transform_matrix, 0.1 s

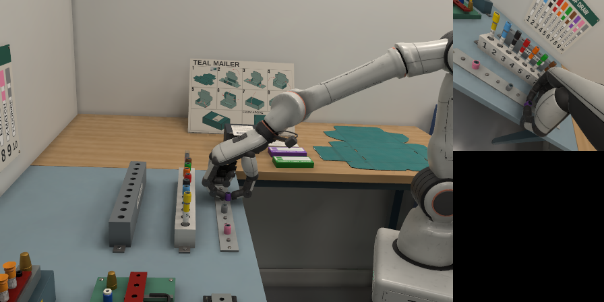R 584 165 8, 7 2 -100, 92 39 7, 4, tips 24 46 155, 26 81 157, 9 62 105, -14 57 94, -30 55 84. Camera 268 1183 514, 29 -90 -33, -95 -32 6
matrix: -0.392 0.917 0.071 0.584 0.920 0.392 0.022 0.165 -0.008 0.074 -0.997 0.008; gripper: 0.004; thumb: 0.024 0.046 0.155; index: 0.026 0.081 0.157; middle: 0.009 0.062 0.105; ring: -0.014 0.057 0.094; little: -0.030 0.055 0.084

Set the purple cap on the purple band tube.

matrix: -0.392 0.917 0.068 0.583 0.920 0.392 0.021 0.165 -0.007 0.071 -0.997 0.008; gripper: 0.001; thumb: 0.025 0.054 0.152; index: 0.027 0.077 0.154; middle: 0.009 0.062 0.100; ring: -0.014 0.057 0.090; little: -0.029 0.056 0.080
